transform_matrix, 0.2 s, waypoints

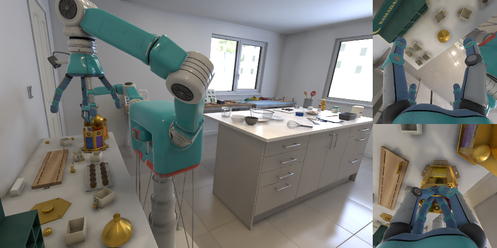R 292 -669 200, 12 7 -99, -93 36 -8, 1, tips 0 -7 122, 7 0 123, 0 7 122, -7 0 123. L 378 317 483, 0 0 -100, 0 -100 0, 126, tips 0 73 123, 73 0 123, 0 -73 123, -73 0 123. Base. Camera 433 845 577, -54 -80 -27, -83 55 4
right matrix: -0.352 -0.929 0.115 0.292 -0.930 0.361 0.071 -0.669 -0.107 -0.082 -0.991 0.200; gripper: 0.001; thumb: 0.000 -0.007 0.122; index: 0.007 0.000 0.123; middle: 0.000 0.007 0.122; ring: -0.007 0.000 0.123
left matrix: 1.000 0.000 0.000 0.378 0.000 -1.000 0.000 0.317 0.000 0.000 -1.000 0.483; gripper: 0.126; thumb: 0.000 0.073 0.123; index: 0.073 0.000 0.123; middle: 0.000 -0.073 0.123; ring: -0.073 0.000 0.123
base: 0.000 0.000 0.000

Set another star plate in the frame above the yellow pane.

right matrix: -0.353 -0.929 0.116 0.291 -0.930 0.362 0.071 -0.668 -0.107 -0.083 -0.991 0.197; gripper: 0.000; thumb: 0.000 0.012 0.108; index: -0.022 -0.002 0.099; middle: 0.000 -0.020 0.100; ring: 0.022 -0.002 0.100
